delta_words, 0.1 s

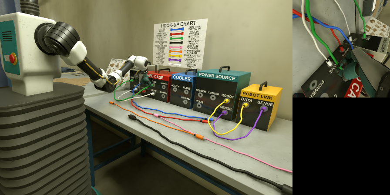R 34 260 1248, 68 68 27, -62 34 71, 2, tips 19 35 124, 16 59 125, 7 45 62, -10 43 56, -22 42 50. Base. Camera 377, 1 28 96, 100 -3 0

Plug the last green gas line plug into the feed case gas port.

R right 4 up 2 away 1 tipright 1 close 2t499533483i507467482m500500501r500500500l500500500 B500500500
